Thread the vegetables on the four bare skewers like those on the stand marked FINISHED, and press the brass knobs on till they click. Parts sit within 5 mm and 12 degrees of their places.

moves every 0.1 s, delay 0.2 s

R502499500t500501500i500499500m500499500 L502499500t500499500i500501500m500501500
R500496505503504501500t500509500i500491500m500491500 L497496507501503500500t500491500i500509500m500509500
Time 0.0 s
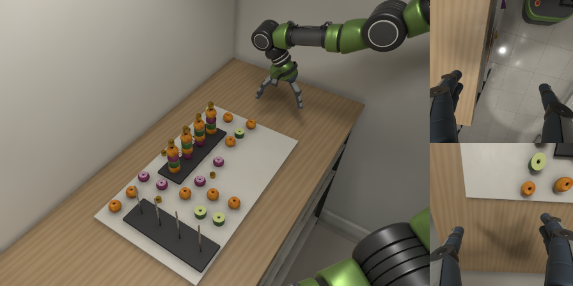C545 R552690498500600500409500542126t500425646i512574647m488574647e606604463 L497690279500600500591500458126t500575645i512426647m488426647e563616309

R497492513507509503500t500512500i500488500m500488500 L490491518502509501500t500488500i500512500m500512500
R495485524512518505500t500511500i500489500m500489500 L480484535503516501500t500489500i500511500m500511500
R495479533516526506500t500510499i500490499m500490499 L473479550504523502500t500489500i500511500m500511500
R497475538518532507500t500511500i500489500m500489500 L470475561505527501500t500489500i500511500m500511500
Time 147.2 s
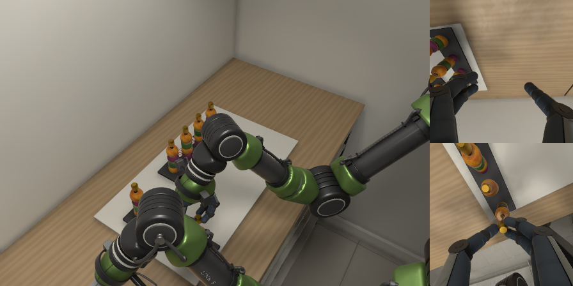C545 R486675368500600500582500557008t500487645i512513646m488512646e566676388 L450668331476594524429500430079t500549645i512452646m488453646e529682314

hold
R502503501
R502507501
R502511501
R502513501t500505498i500495498m500495498
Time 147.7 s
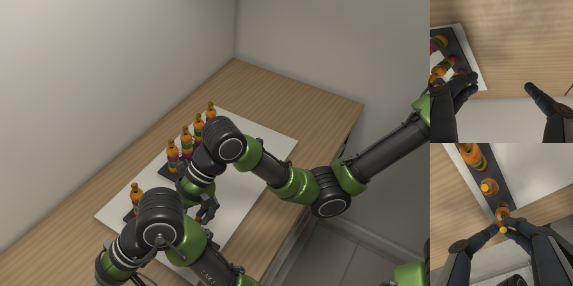C545 R487677368500600500582500557008t500487645i512513646m488512646e566677388 L450668331476594524429500430079t500549645i512452646m488453646e529682314

R502511501t500502500i500498500m500498500
R502507501t500499500i500501500m500501500
R501504500t500498500i500502500m500502500
R501502500t500497500i500504500m500503500
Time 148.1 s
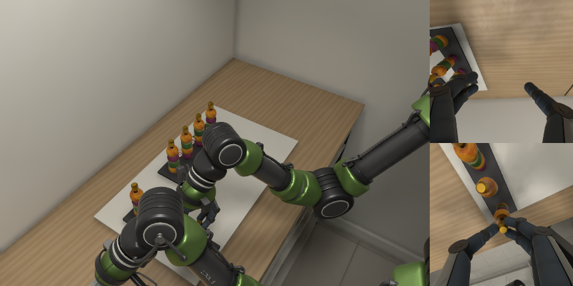C545 R487681368500600500582500557009t500487645i512513646m488513647e568679389 L450668331476594524429500430079t500549645i512452646m488453646e529682314

R501502500t500496500i500505500m500504500
R502505501t500488500i500513500m500513500
R503514501t500482500i500517500m500518500
R504525502t500484500m500516500
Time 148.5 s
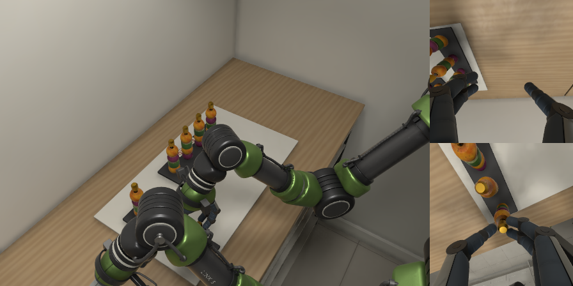C545 R487682368500600500582500557015t500484645i512517646m488515647e569679389 L450668331476594524429500430079t500549645i512452646m488453646e529682314

R503536502i500509500
R503543502
R502541501500500500500
R502534500
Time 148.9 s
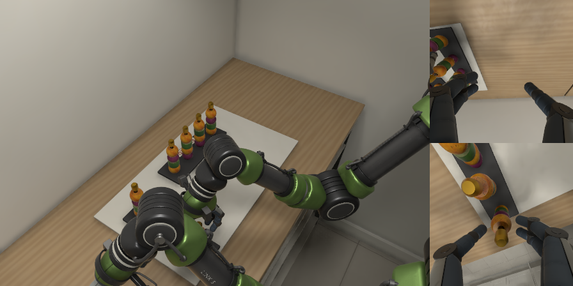C545 R487691368500600500582500557050t500466645i512533646m488533647e573682389 L450668331476594524429500430079t500549645i512452646m488453646e529682314

R501525500
R501520501
R502518501
R503517501
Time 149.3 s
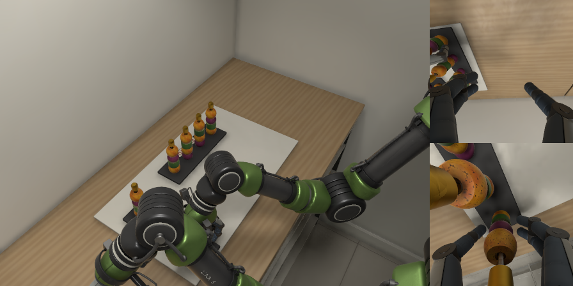C545 R487703368500600500582500557051t500465645i512534646m488534647e578685390 L450668331476594524429500430079t500549645i512452646m488453646e529682314

R504519502
R504522502
R504522502
hold
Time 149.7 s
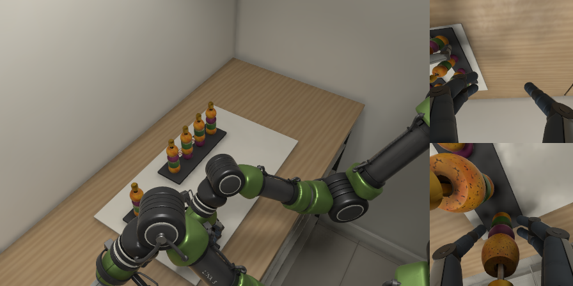C545 R487705368498600500582501557051t500465645i512534646m488534647e579686391 L450668331475594524429499430079t500549645i512452646m488453646e529682314

hold
R504506502
R505490502
R504470501
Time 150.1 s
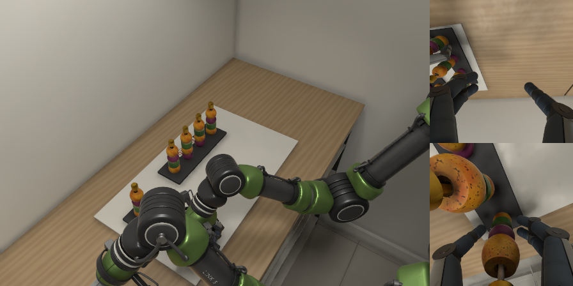C545 R487705368498600500582502557051t500465645i512534646m488534647e579686391 L450668331475594524429499430079t500549645i512452646m488453646e529682314

R503450501
R503435501
R504431502
R504432509500501500500
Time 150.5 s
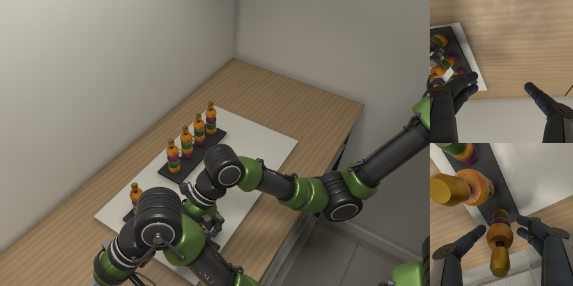C545 R487698369500600500582500557051t500465645i512534646m488534647e576685390 L449669331476594524429500430079t500549645i512452646m488453646e529683314

R505436518500502500500
R508449535500504499500
R512463549500505500500t500496500i500505500m500504500
R516479560500507500500t500487500i500513500m500513500
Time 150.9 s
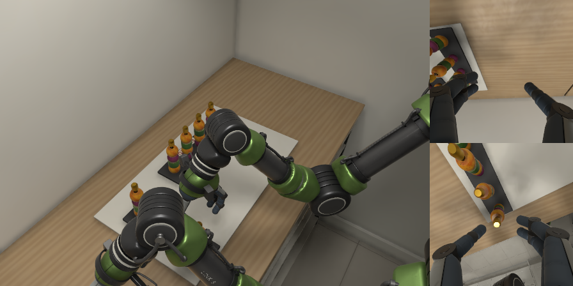C545 R488675371500600500582500557051t500465645i512534646m488534647e566677390 L450668331475594524429500430079t500549645i512452646m488453646e529682314

R518489565500507500500t500486500i500514500m500514500
R518495567500507499500i500510500m500510500
R518496567500507499500
R517496567500507500500
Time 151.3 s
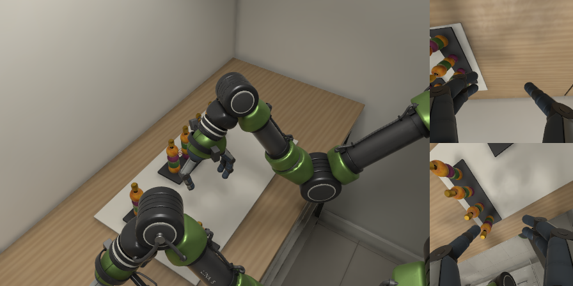C545 R493665393499600500587501550075t500453645i512545647m488545647e563675398 L450668331476594524429500430079t500549645i512452646m488453646e529682314

R518496567500507500500
R517496567501507500500
R518497566501507500500
R517498566501508500500
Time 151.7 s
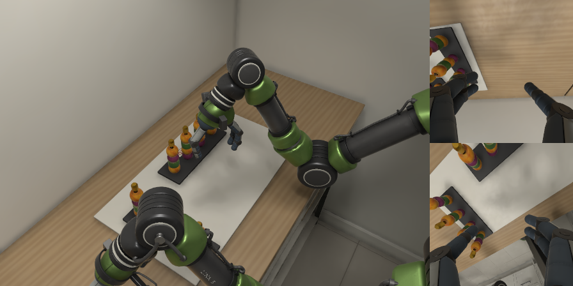C545 R498663416500600499591501542079t500451645i512548647m488547647e566676410 L450668331476594524429500430079t500549645i512452646m488453646e529682314

R517501563500507500500
R513509547500505500500
R508518528500503500500
R504517511
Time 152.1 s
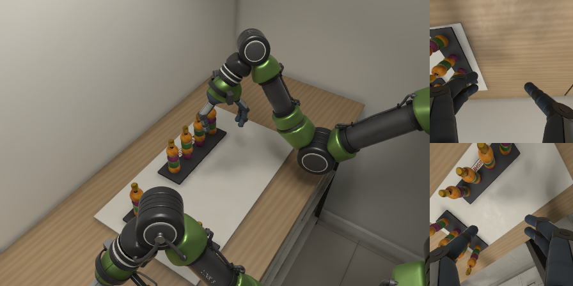C545 R502663436500600500594500535079t500451645i512548647m488547647e568675422 L450668331476594524429499430079t500549645i512452646m488453646e529682313

hold
hold
hold
hold
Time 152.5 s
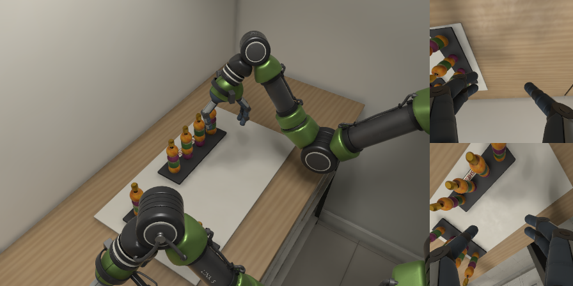C545 R504668443500600499595500532079t500451645i512548647m488547647e572677424 L450668331475594524429499430079t500549645i512452646m488453646e529682314

hold
hold
hold
hold
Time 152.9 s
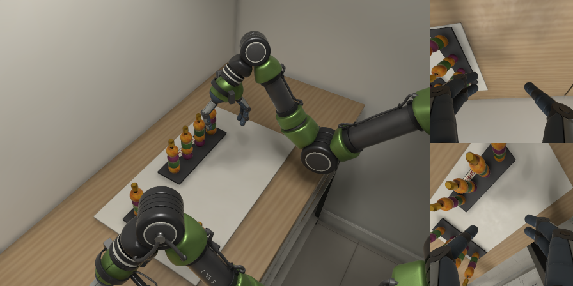C545 R504668443500600500595500532079t500451645i512548647m488547647e572677424 L450668331476594524429499430079t500549645i512452646m488453646e529682314

hold
hold
hold
hold
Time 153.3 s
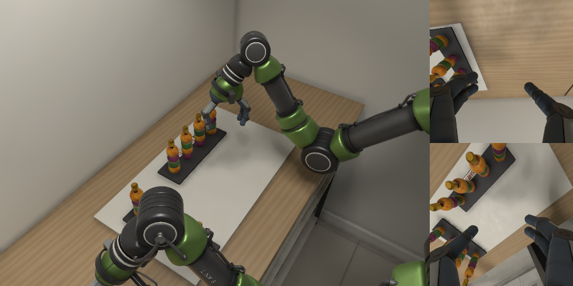C545 R504668443500600500595500532079t500451645i512548647m488547647e572677424 L450668331476594524429499430079t500549645i512452646m488453646e529682314

done
